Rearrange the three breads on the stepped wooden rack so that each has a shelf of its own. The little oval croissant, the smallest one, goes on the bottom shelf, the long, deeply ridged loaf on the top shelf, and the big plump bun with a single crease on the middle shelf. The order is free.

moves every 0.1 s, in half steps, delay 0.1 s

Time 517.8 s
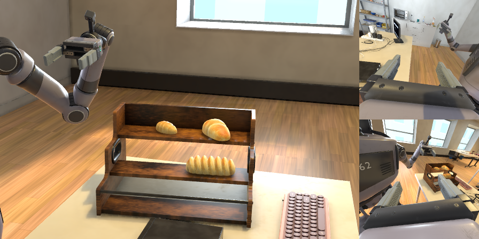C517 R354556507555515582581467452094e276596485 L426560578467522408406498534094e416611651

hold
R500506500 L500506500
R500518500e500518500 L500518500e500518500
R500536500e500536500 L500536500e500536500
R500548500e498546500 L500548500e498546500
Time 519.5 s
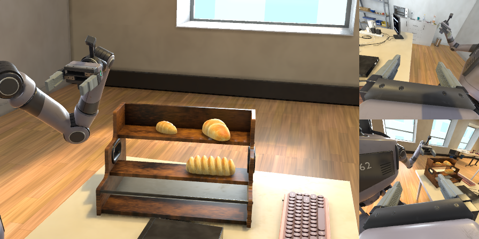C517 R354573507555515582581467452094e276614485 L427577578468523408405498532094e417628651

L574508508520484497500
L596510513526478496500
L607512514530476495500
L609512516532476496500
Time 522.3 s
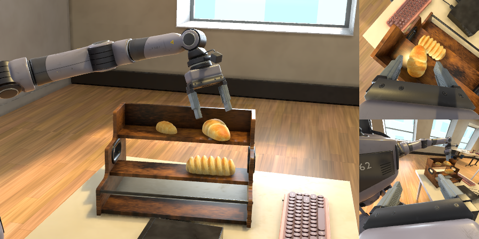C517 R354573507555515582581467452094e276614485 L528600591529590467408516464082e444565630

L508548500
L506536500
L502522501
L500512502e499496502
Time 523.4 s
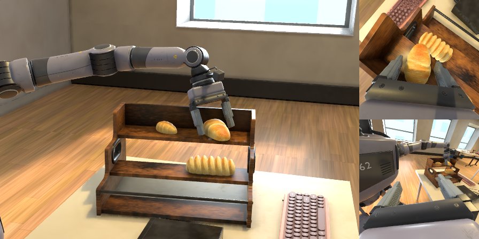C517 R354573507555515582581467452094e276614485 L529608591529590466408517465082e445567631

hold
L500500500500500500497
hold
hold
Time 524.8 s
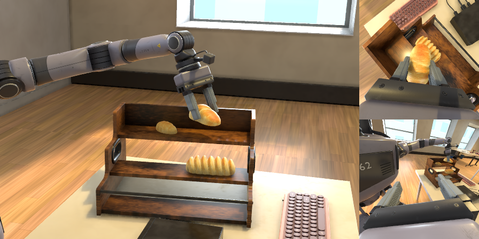C517 R354573507555515582581467452094e276614485 L520596587536590474419517444049e442566641

L424510470499462502500
L425512471499462502500
L425514471500462502500
L425514473500462502500
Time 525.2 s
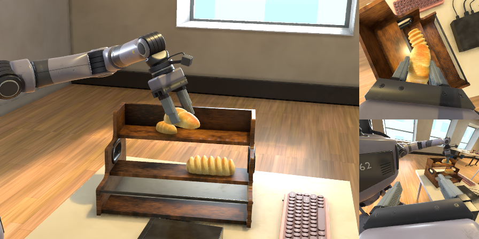C517 R354573507555515582581467452094e276614485 L502598580543589487440517421049e440571645

L425516473500462502500
L426522475500462502500e504484484
L429534479499464502500
L438544485499464502500
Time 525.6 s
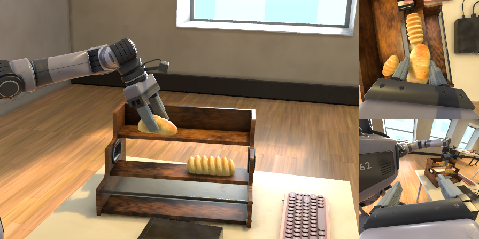C517 R354573507555515582581467452094e276614485 L486602574545589499465517408049e441569643

L460556496499468502500
L481562505500474502500
L496548507500486502500
L499528504
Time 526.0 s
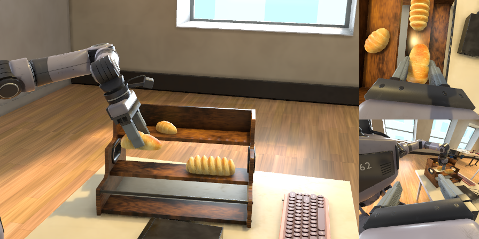C517 R354573507555515582581467452094e276614485 L479613573544589508484517403049e442568641

L499514502498498500500
hold
L500502500500500500500
hold
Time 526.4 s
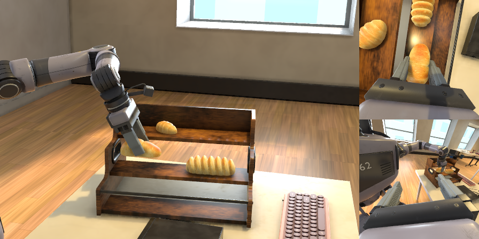C517 R354573507555515582581467452094e276614485 L478617574544590509486516402049e442569641

hold
hold
L500512502
L501526506
L501536506
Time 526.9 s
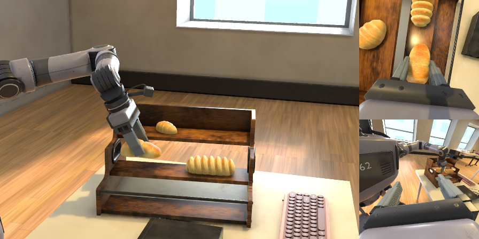C517 R354573507555515582581467452094e276614485 L479619575544589509486517402049e442570641

L500538506
L500534506
L499526504
L500514502
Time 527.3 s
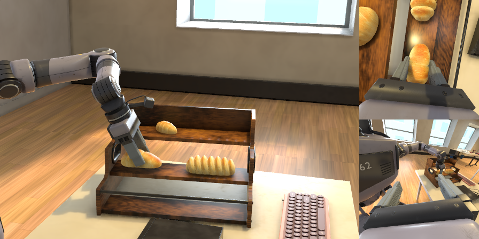C517 R354573507555515582581467452094e276614485 L479626576544589509486517402049e442572642

L500508500500500500525
hold
hold
hold
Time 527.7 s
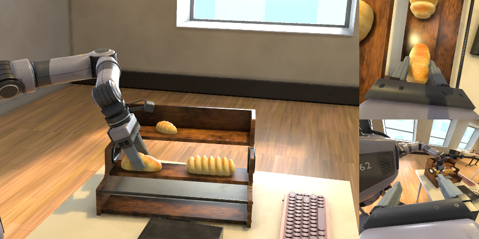C517 R354573507555515582581467452094e276614485 L479628576544589509486517402049e442572642

hold
hold
hold
hold
L500478498
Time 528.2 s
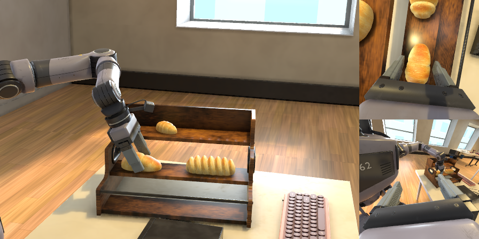C517 R354573507555515582581467452094e276614485 L479628576544589509486517402074e442572642

L500454494500504500500
L505426495500516500500
L509410504500530500477
L521410526500536500500
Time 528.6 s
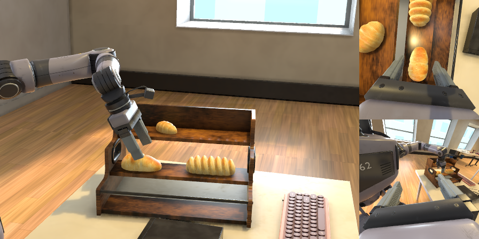C517 R354573507555515582581467452094e276614485 L479616575544590505478517404074e441571643

L530418546500536500500
L538430563502536500500
L540438570501536498500e487556522
L537448567501532498500
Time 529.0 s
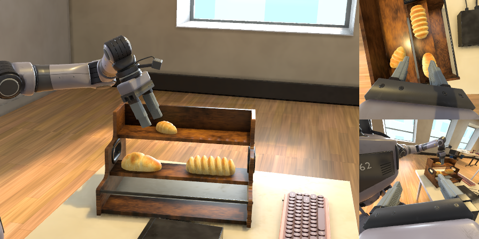C517 R354573507555515582581467452094e276614485 L485599586543590493452516414051e439582649

L532458560502528500500
L520472538502518500500
L511486520502510500500
L506494507
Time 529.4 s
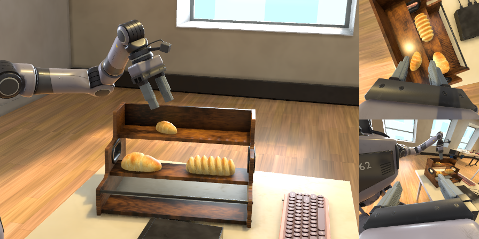C517 R354573507555515582581467452094e276614485 L491591596541590485437516424051e437588651

hold
hold
L500500500
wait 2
L506514499500502500500
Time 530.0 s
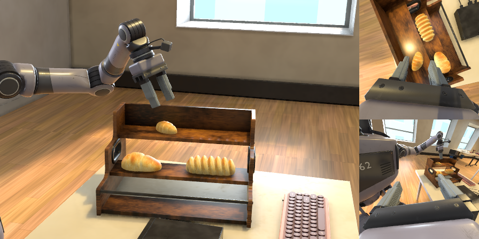C517 R354573507555515582581467452094e276614485 L491590597541590486437517424051e437588651

L512528497498504500500
L516546498496504501500
L518556498496504501500
L514558499496504501500
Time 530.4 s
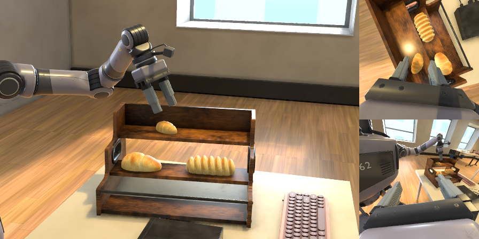C517 R354573507555515582581467452094e276614485 L493596597540590483435515426051e437591652

L507550502498504500500
L503538503
L502528501
L502516501
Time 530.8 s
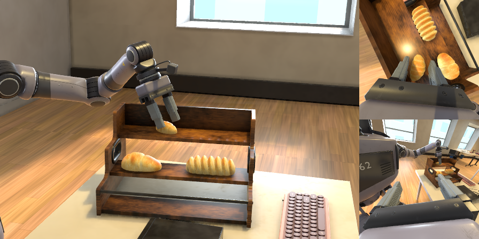C517 R354573507555515582581467452094e276614485 L496608597539590481433514427051e434599653

L500510502
hold
hold
hold
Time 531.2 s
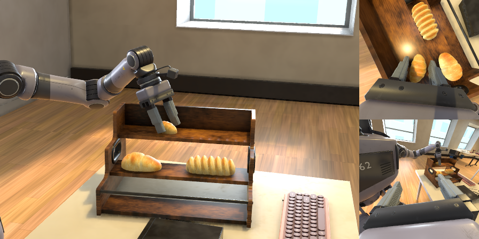C517 R354573507555515582581467452094e276614485 L496610597539590481433514427051e433600653

L500498500500500500477
hold
hold
hold
hold
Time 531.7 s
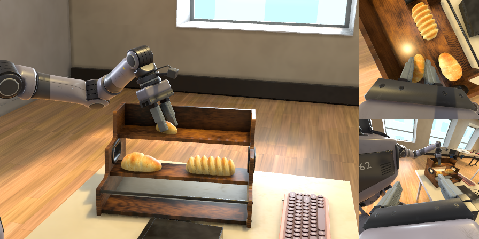C517 R354573507555515582581467452094e276614485 L496609597540590481433514427029e434599653

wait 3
L500486498500498500500
L496470493500494500500
L485470473500484500500
L475480449502476500500
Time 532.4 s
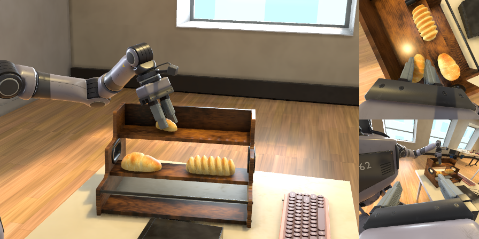C517 R354573507555515582581467452094e276614485 L495606596540590482435514426029e435597653

L467504428502470501500
L461526417502466501500
L458540416502462501500
L461544417502462500500e520380433
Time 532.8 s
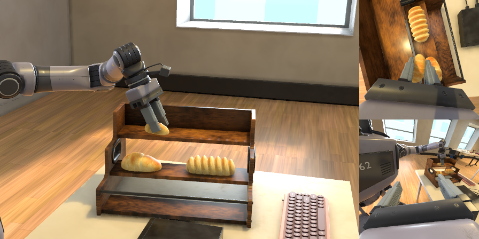C517 R354573507555515582581467452094e276614485 L489606582543590493453516413029e439582649

L461548417504462499500e518394409
L459552420502462501500
L461560425502462501500
L466568438502464501500
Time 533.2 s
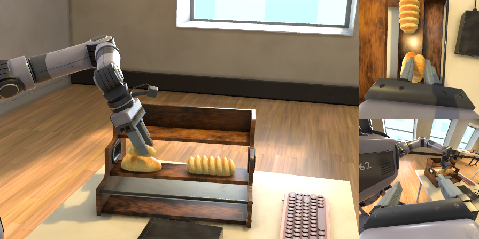C517 R354573507555515582581467452094e276614485 L480618562544589510483519403029e443556624

L477574467502470500500
L488572495500478500500
L496552507498488500500
L499528504
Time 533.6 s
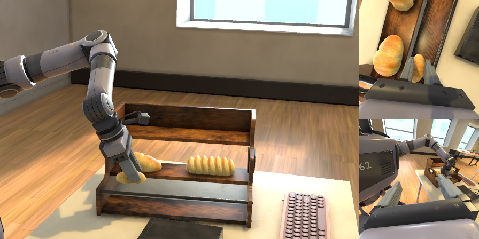C517 R354573507555515582581467452094e276614485 L476633557542589520502521402029e444557612

L499512502500500500500e499496494
L500508502e496490493
L500502500
hold
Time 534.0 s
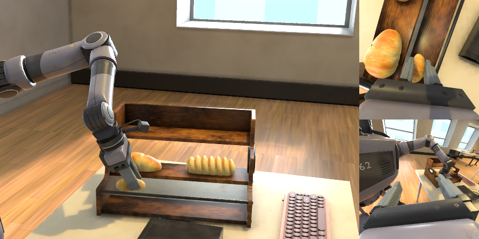C517 R354573507555515582581467452094e276614485 L476636557542589520503521402028e444556611

hold
hold
L500512500
L500526500
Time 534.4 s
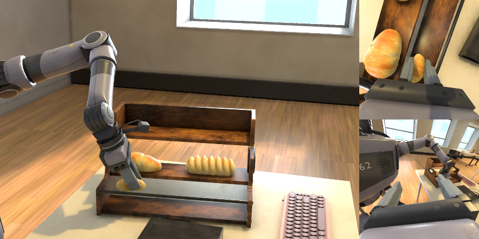C517 R354573507555515582581467452094e276614485 L476636557542589520503520402028e444556611

L499536504
L500540506e501506487
L500534506e499500486
L499524504e499500488
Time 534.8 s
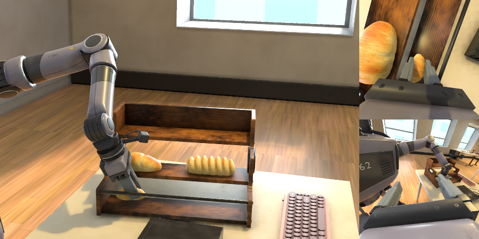C517 R354573507555515582581467452094e276614485 L476644558542589520503521402028e444557608

L499514504e499498494
L499506502500498500516
L500502500
hold
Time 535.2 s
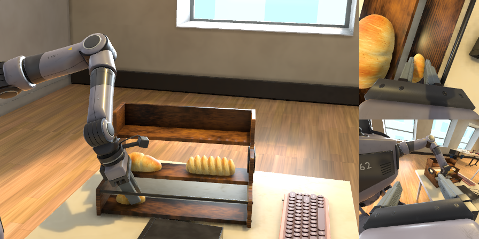C517 R354573507555515582581467452094e276614485 L475646558542589520504521402028e444557607

hold
hold
hold
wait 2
L501478496
